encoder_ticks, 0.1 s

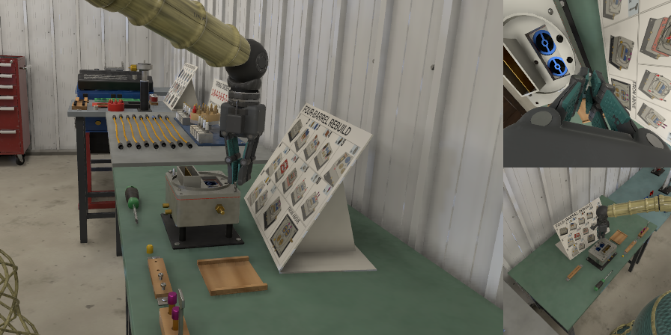R joints 116 13 60 88 -62 -70 -20, 772 81 143, -1 -1 -100, 99 -12 0, 8. Torso joints 588. Base. Camera 1010 -857 413, -21 94 -26, 97 24 6
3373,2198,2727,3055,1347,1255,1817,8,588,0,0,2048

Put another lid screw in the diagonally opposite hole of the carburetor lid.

3371,2197,2724,3056,1345,1259,1818,0,588,0,0,2048
